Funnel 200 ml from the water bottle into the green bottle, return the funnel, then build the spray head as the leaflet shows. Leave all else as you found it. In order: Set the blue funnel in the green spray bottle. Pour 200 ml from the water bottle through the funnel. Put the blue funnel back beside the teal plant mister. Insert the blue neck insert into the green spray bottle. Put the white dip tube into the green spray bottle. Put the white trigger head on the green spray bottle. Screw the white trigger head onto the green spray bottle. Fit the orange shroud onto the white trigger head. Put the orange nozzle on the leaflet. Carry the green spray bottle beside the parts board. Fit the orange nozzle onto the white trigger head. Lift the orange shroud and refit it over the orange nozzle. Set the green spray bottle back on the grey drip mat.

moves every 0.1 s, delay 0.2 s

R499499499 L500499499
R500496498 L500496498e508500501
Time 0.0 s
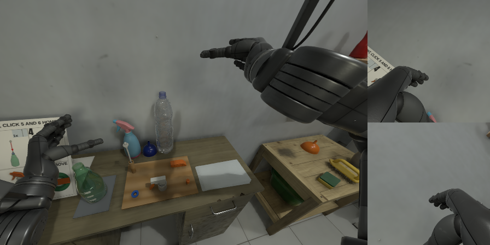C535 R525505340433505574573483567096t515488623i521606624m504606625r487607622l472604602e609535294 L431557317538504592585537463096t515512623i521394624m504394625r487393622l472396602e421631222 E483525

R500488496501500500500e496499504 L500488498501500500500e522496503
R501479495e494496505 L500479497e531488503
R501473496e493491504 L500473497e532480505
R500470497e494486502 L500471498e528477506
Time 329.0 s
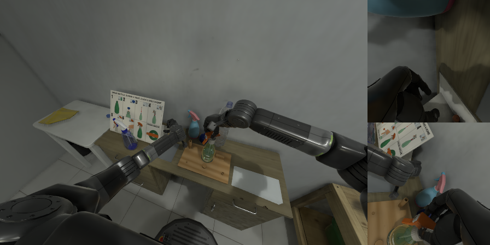C544 R532611346500600500455500589017t516531624i522563625m504562625r487559622l472560609e607564278 L470655397425556535454493411017t515475624i514431625m506457574r490460566l479461559e443615302 E517543

L499498499
hold
hold
hold
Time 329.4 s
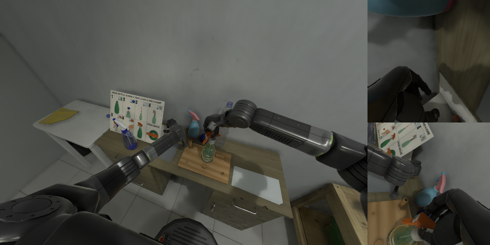C544 R532611346500600500455500589017t516531624i522563625m504562625r487559622l472560609e607564278 L470655397425556535454493411017t515475624i514431625m506457574r490460566l479461559e442615302 E517543

L500499499500499500500
L498500499500498500500
Rt499535484i497479491r501492496 L496501499501497500500
L495502499501497501500
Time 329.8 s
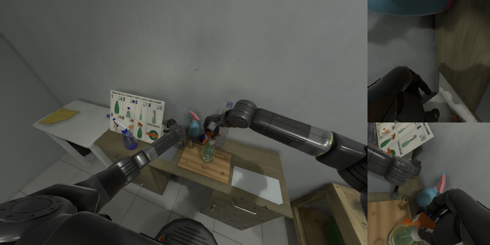C544 R532611346500600500455500589017t516531624i522563625m504562625r487559622l472560609e607564278 L470655397424556534455493411017t515475624i514431625m506457574r490460566l479461559e443615302 E517543

L495503499500497501500
Ri501480492m501489495r501493497 L496502500500497501500
L495502500501497500500
L495502499501497500500
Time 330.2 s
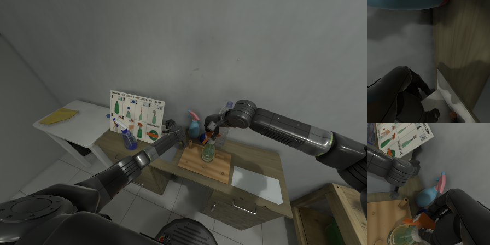C544 R532611346500600500455500589017t515531624i519563625m504562625r487559621l472560609e607564278 L467657397422555530459493409017t515475624i514431625m506457574r490460566l479461559e444615302 E517543

L495502499501496500500
L496502499500496501500
L496502500500497501500
L496502500501497500500
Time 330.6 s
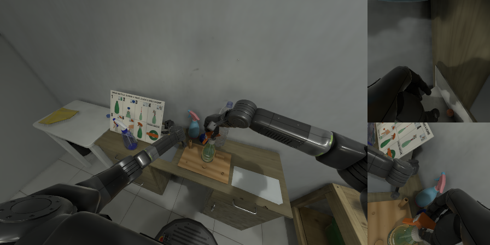C544 R532611346500600500455500589017t515531624i520563625m504562625r487559621l472560609e607564278 L465658397420554527464494407017t515475624i514431625m506457574r490460566l479461559e445615302 E517543

L495502500501497500500
L495502499501497501500
L495502499500496501500
L495502499500496500500
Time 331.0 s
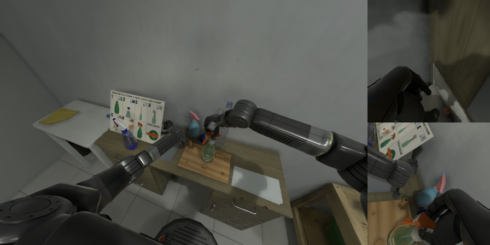C544 R532611346500600500455500589017t515531624i520563625m504562625r487559621l472560609e607564278 L464660397419554524467494406017t515475624i514431625m506457574r490460566l479461559e446615302 E517543

L495502500501497500500
L495503500501497501500
L496502499501497501500
L496502499500497500500
